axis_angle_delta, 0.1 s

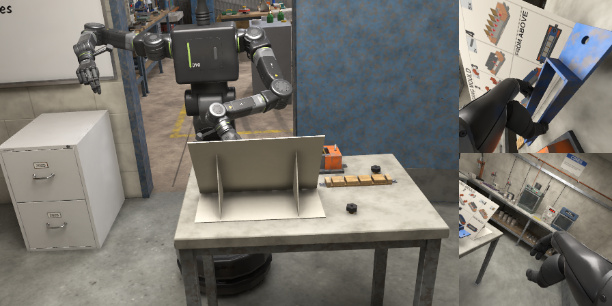R 363 -399 346, 37 26 -89, 89 16 42, 27, tips 14 26 125, 23 68 126, 6 67 125, -10 40 66, -21 39 59. L 551 158 79, 0 58 -82, -100 -1 0, 53, tips 17 -13 125, 24 -81 125, 6 -81 125, -10 -42 56, -22 -42 51. Base. Camera 1994 193 765, -91 -6 -40, -3 100 -7

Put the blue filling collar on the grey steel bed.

right position: 0.0 0.0 0.0; rotation: -0.73 -0.68 -0.06 0.1; gripper: 2.7; thumb: 0.0 0.0 0.0; index: 0.0 0.0 -0.1; middle: -0.1 0.0 0.0; ring: 0.0 0.0 -0.1; little: 0.0 0.0 0.0
left position: -0.3 0.5 5.7; rotation: 0.70 -0.21 0.69 0.1; gripper: 3.8; thumb: -0.1 -2.9 -0.7; index: -0.1 1.5 -0.2; middle: -0.1 1.6 -0.4; ring: 0.0 0.0 0.0; little: 0.0 0.0 0.0
base: 0.0 0.0 0.0
